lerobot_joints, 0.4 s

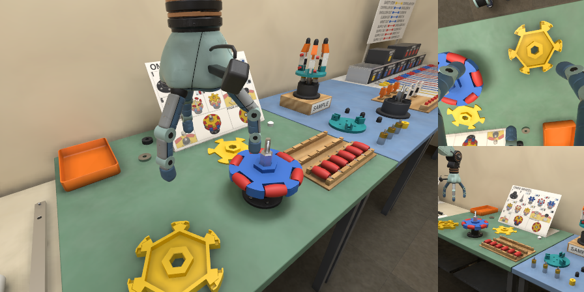R joints 0 6 103 0 61 -41, 423 -4 218, 0 -1 -100, 75 66 0, 129, tips 0 -73 146, 63 36 147, -62 36 147. Torso joints 211. Base. Camera 214 167 376, 62 -60 -51, -71 -71 -2
{"j1.pos": 0.3, "j2.pos": 5.7, "j3.pos": 103.1, "j4.pos": -0.4, "j5.pos": 61.0, "j6.pos": -41.4, "grip.pos": 91, "thumb_x.pos": 0.0, "thumb_y.pos": -73.1, "thumb_z.pos": 146.5, "index_x.pos": 62.7, "index_y.pos": 36.2, "index_z.pos": 147.1, "middle_x.pos": -62.5, "middle_y.pos": 36.3, "middle_z.pos": 146.6, "t1.pos": 210.5, "forward.pos": 0.0, "left.pos": 0.0, "turn_left.pos": 0.0}

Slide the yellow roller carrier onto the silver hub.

{"j1.pos": -9.1, "j2.pos": 11.0, "j3.pos": 106.9, "j4.pos": -2.0, "j5.pos": 52.2, "j6.pos": -40.1, "grip.pos": 91, "thumb_x.pos": 0.0, "thumb_y.pos": -72.5, "thumb_z.pos": 147.0, "index_x.pos": 62.6, "index_y.pos": 36.0, "index_z.pos": 147.2, "middle_x.pos": -62.2, "middle_y.pos": 36.2, "middle_z.pos": 146.7, "t1.pos": 210.5, "forward.pos": 0.0, "left.pos": -0.1, "turn_left.pos": 0.0}
